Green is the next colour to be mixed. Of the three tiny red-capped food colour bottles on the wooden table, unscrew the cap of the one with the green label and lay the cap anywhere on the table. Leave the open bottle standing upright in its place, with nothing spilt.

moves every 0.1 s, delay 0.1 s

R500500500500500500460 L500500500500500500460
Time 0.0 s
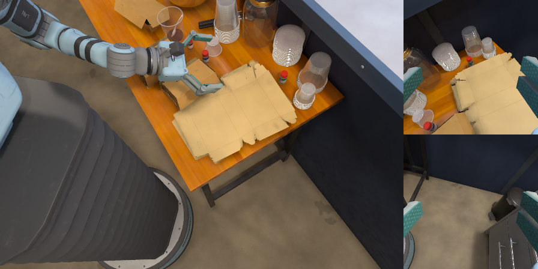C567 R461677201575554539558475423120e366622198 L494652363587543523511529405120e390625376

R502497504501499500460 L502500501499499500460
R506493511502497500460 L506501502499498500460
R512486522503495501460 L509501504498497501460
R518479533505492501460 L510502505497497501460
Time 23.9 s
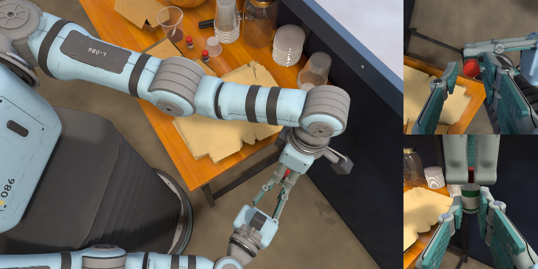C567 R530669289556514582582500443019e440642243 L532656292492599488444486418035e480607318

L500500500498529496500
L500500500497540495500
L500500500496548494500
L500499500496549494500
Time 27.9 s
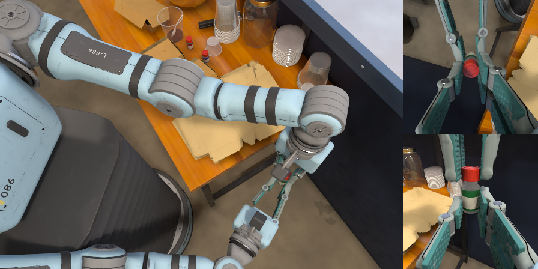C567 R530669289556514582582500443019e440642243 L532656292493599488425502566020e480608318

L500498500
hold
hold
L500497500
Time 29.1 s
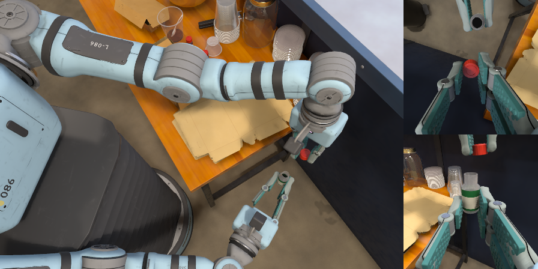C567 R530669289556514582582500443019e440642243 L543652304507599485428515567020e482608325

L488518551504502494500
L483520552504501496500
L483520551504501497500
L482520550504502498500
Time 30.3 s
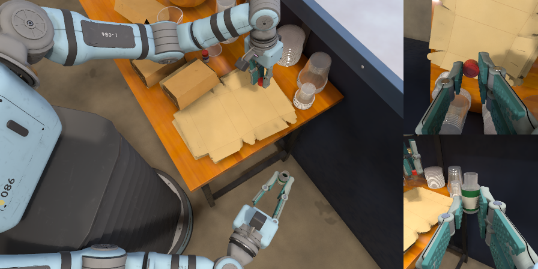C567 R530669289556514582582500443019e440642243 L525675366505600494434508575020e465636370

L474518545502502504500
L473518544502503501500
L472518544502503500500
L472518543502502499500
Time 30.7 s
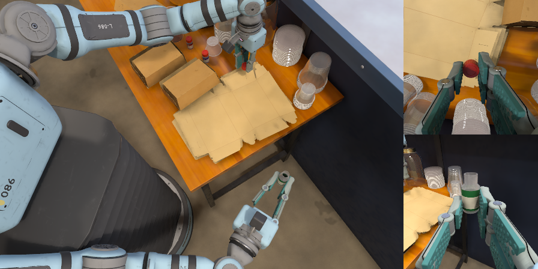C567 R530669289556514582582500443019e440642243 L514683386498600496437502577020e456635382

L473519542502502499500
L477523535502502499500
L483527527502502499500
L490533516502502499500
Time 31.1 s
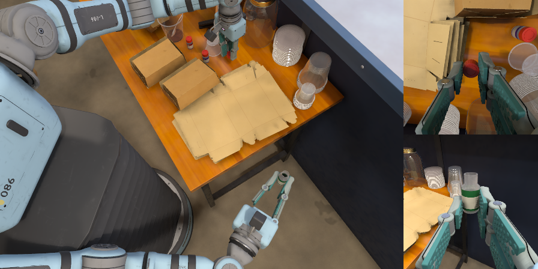C567 R530669289556514582582500443019e440642243 L504692403499600498439501580020e445633394

L496535506
L500530500502501500500
L501522498
L501514498
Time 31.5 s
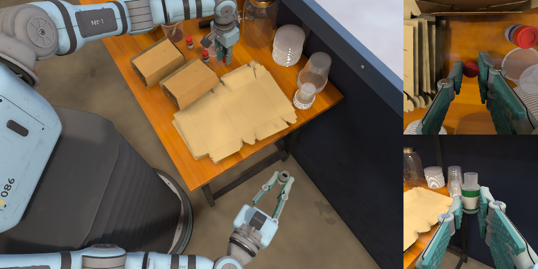C567 R530669289556514581582500443019e440643243 L501705408499600499441500581020e445637391

L501507499501500499515
L500503499500500499510
hold
hold
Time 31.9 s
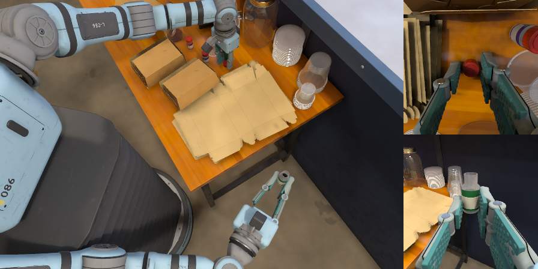C567 R530669289556514582582500443019e440642243 L501710407500600500442500581031e446638389

hold
hold
L500496500
L500491500500501500506
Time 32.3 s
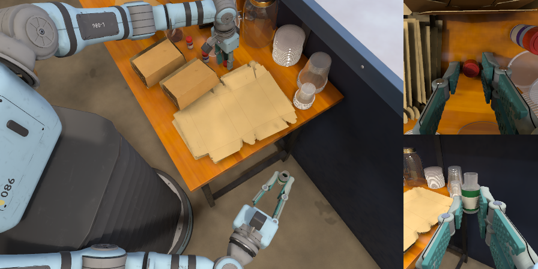C567 R530669289556514582582500443019e440642243 L501710407500600500441500581030e446638389

L501482498500503498500
L502475494499505496500
L504472484499508494500
L507472472498511493500
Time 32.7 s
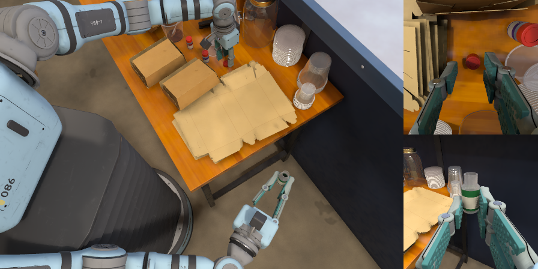C567 R530669289556514582582500443019e440642243 L502703406503600500445502583036e442636393

L509474461497513492500
L511476455497513491500
L512477453497513490500
L513477452497514490500
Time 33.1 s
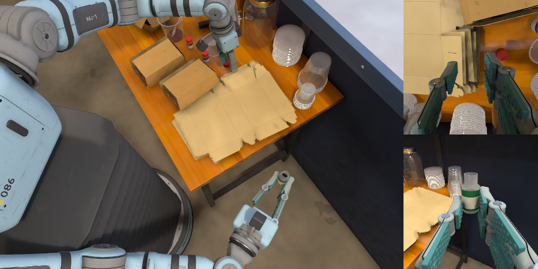C567 R530669289556514582582500443019e440642243 L505692392515599497460509591036e437633398

L513477452496514491500
L513477452496514491500
L513477453497514490500
L513477452497514490500
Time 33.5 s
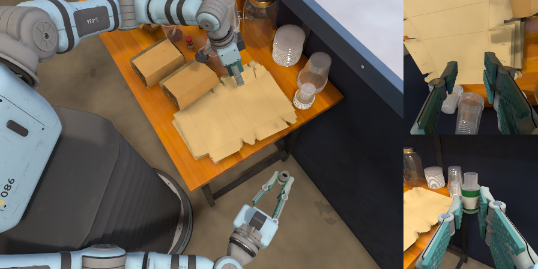C567 R530669289556514582582500443019e440642243 L510682372527596490480515597036e438636395

L513477452497514490500
L513476452497514490500
L513476452498513490500
L513477452498513490500
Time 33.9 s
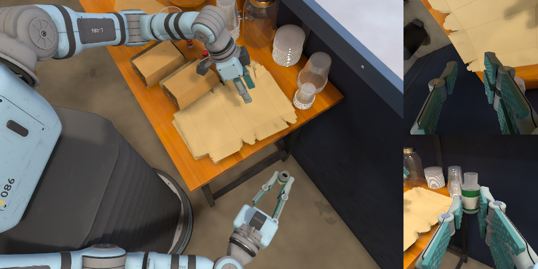C567 R530669289556514582582500443019e440642243 L515672352538591481503520598036e442643386

L512477453498514490500
L512476452497514490500
L512476453497513490500
L512477454498513490500
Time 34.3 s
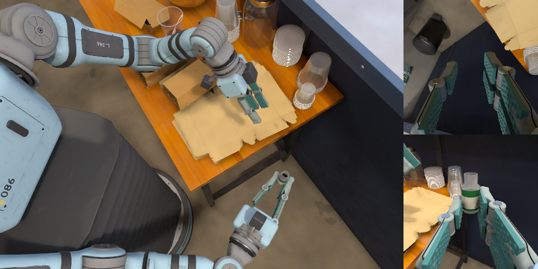C567 R530669289556514581582500443019e440642243 L520662332545584470525520595036e450650369

L513479452498514489500
L512484452498513490500
L512490452498513490500
L512495456498512491500
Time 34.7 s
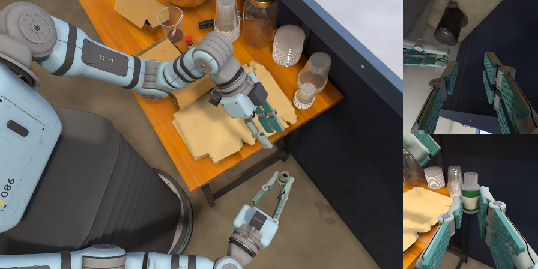C567 R530669289556514581582500443019e440642243 L524654312550576459545518587036e455652350

L509498467498508493500
L506499478498505495500
L502500489499503497500
hold
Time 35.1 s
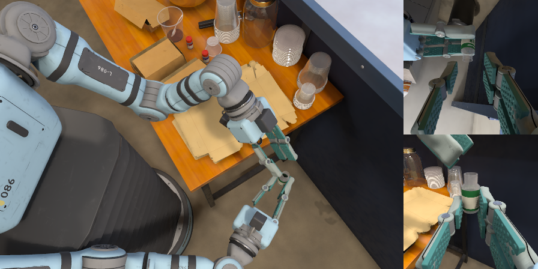C567 R530669289556514582582500443019e440642243 L528652297551570450558514580036e456652337

hold
hold
L500500501
hold
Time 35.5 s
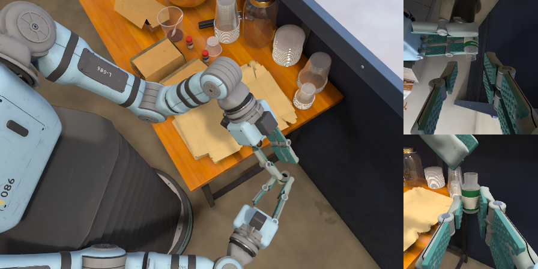C567 R530669289556514582582500443019e440642243 L528652296551570450559514579036e455652337

L501501500
L501503498
L502506497
L504509496
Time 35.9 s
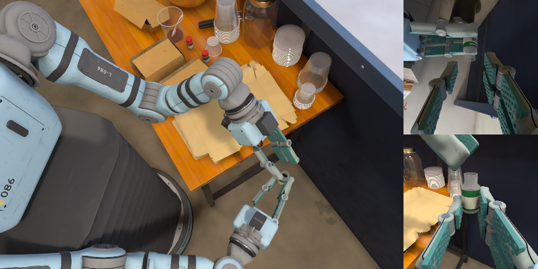C567 R530669289556514582582500443019e440642243 L528653296551570450559514579036e455653337

L505512495
L504512494
L503510495
L503507496
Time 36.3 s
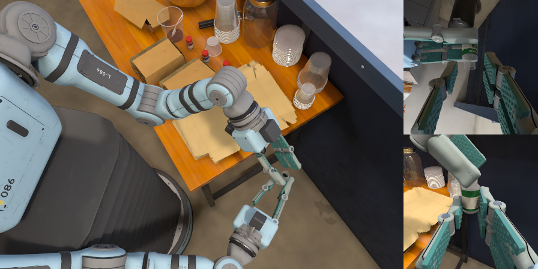C567 R530669289556514582582500443019e440642243 L530658294551570450559514579036e454653335

L502504498
hold
hold
L500500500500500500464
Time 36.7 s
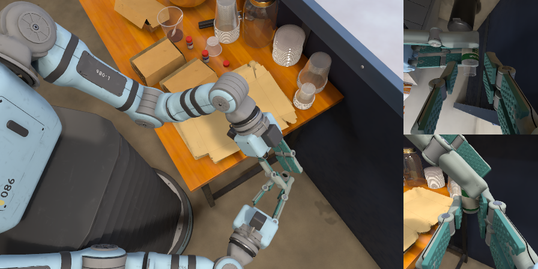C567 R530669289556514582582500443019e440642243 L531660292551570450559514579036e454654334

hold
hold
hold
hold
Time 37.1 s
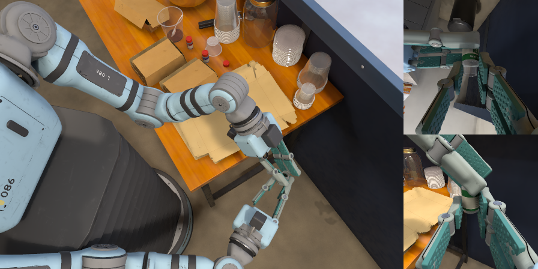C567 R530669289556514582582500443019e440642243 L531660292551570450559514579020e454653334

hold
hold
hold
hold
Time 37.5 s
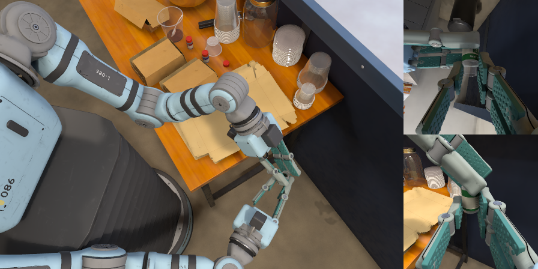C567 R530669289556514582582500443019e440642243 L531660292551570449559514579020e454653334

hold
R499500499500500500516
hold
hold
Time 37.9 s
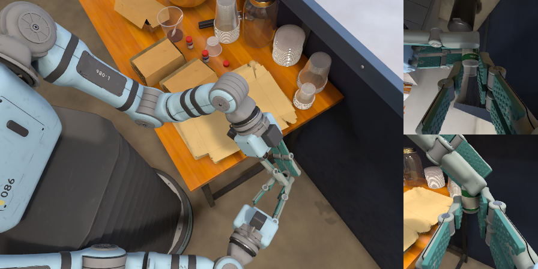C567 R530669289556514582582500443022e440642243 L531660292551570450559514579020e454654334

hold
R499499499
R496498494
R491498487
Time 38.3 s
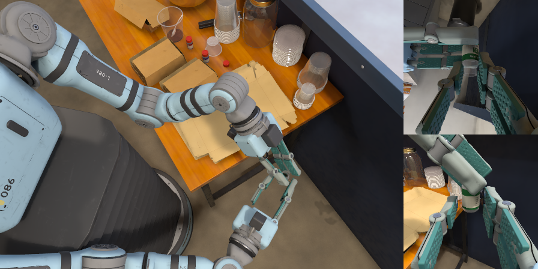C567 R530669289556514582582500443035e440643243 L531660292551570450559514579020e454653334

R486497479
R483495475 L499500501
R485495477 L500502508500498499500
R489497484 L502506517501496499500
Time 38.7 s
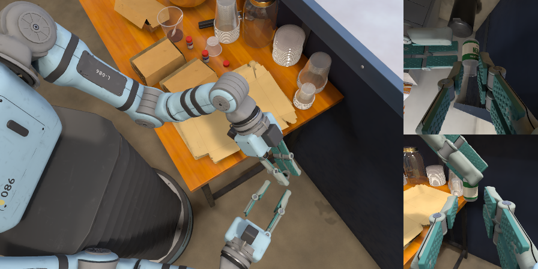C567 R524668281556515581582500443035e433650241 L531660293551570450559514579020e454654334

R494499493 L505511531501494500500
L506516542502492500500
L507518549502491499500
L507518550502491499500
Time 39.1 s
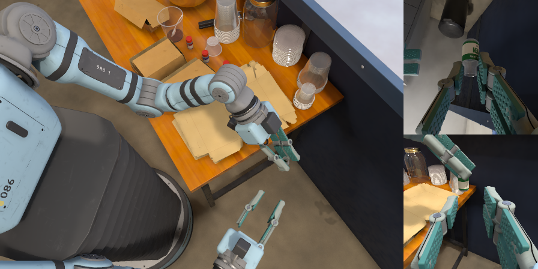C567 R521667277556514581582500443035e430652239 L533664304555570455553513584020e452655344

L507518550502491499500
L507518550503490500500
L507517549503490499500
L506518549503491499500
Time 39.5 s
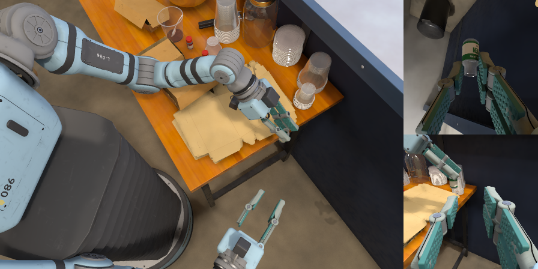C567 R521667277556514582582500443035e430652239 L537672325561571464542510590020e448654360

L506518550503491499500
L507518550503490500500
L507518550503490500500
R500500499 L506518550503490499500
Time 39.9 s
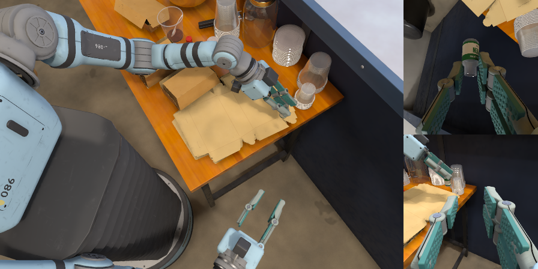C567 R521667277556514582582500443035e430652239 L541679346565571474530507595020e445651372

L506518550503490499500
L506518549503490499500
L506518549503490499500
L506519549503490499500
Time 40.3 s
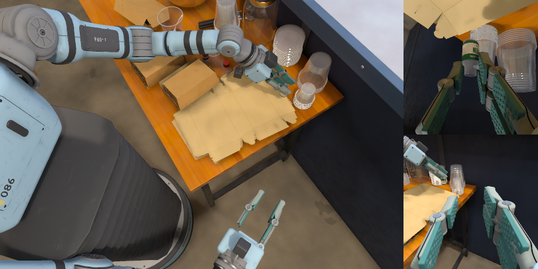C567 R521667277556514582582500443036e430652239 L544687367569571485517504598020e444648379

L505521541503491500500
L504523532503493500500
L502520518502495500500
L501515508
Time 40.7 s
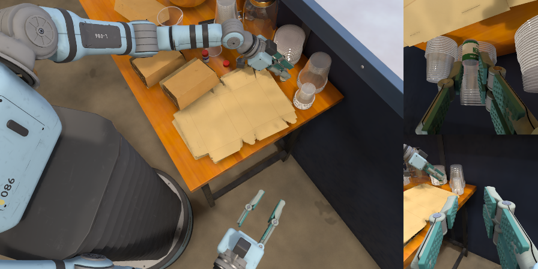C567 R521667277556514582582500443036e430652239 L547696385570571495506501600020e448645380

L500509501
hold
hold
hold
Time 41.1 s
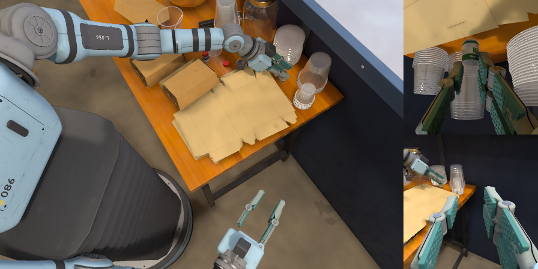C567 R521667277556514582582500443036e430652239 L547700387571571497504500600020e449645378

hold
hold
L500501500
L500503500
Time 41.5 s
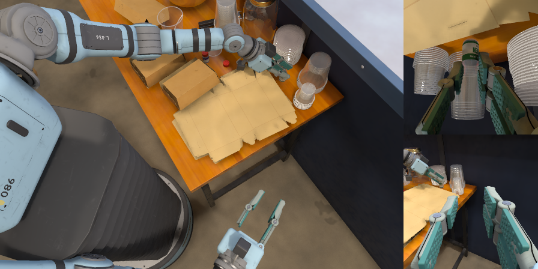C567 R521667277556514582582500443036e430652239 L547700387571571497504500600020e449645378

L500505500
L499507500
L499506500
L500504500500500500516
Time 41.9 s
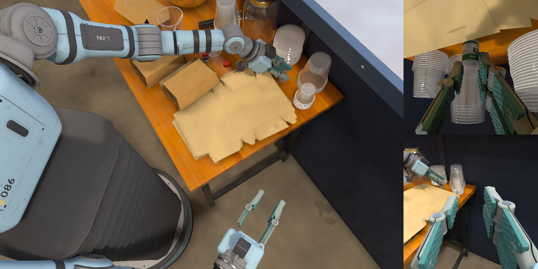C567 R521667277556514582582500443036e430652239 L547702387571571497504500600020e450646377

hold
hold
hold
hold
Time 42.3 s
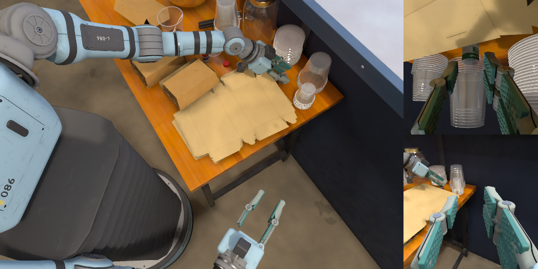C567 R521667277556514582582500443036e430652239 L547703387571571497504500600036e450646376

hold
hold
hold
hold
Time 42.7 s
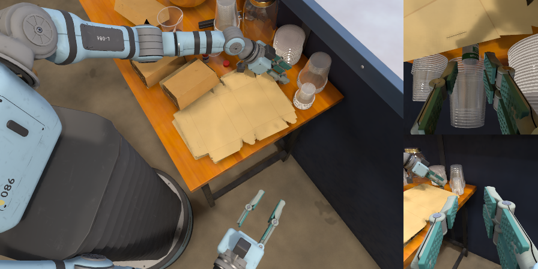C567 R521667277556514582582500443036e430652239 L547703387571571497504500600036e450646376

hold
L497498500
L495494500
L491488500
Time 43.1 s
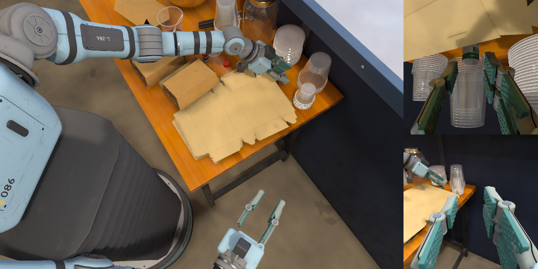C567 R521667277556514582582500443036e430652239 L547703387571571497504500600036e450646377

L486481500
L481475500
L480473500
L483477499
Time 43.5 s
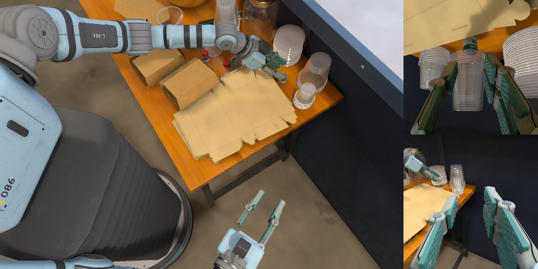C567 R521667277556514582583500443036e430652239 L541696387571571498503500600036e441646384

L488484499
L494492499
hold
hold
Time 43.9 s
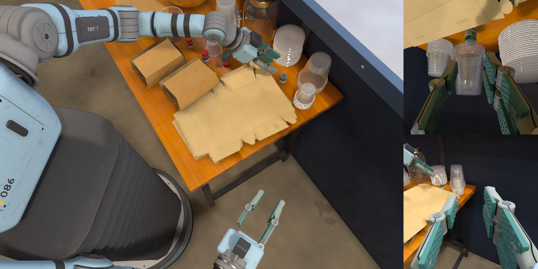C567 R521667277556514582582500443036e430652239 L536688387571571498503500600036e435642391

hold
hold
hold
hold
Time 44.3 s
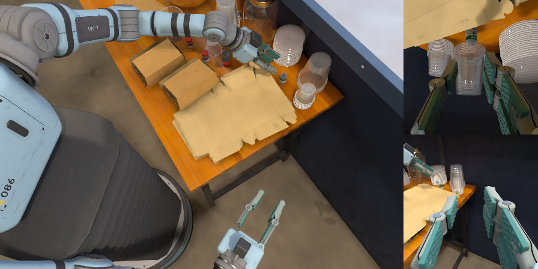C567 R521667277556514582582500443036e430652239 L536688387571571497504500600036e435642392

L500499501
hold
hold
hold
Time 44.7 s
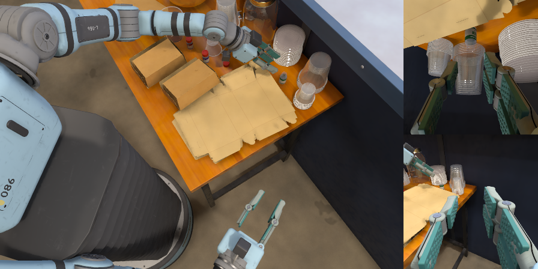C567 R521667277556514582582500443036e430652239 L536688387571571497504500600036e435642392

hold
hold
hold
hold
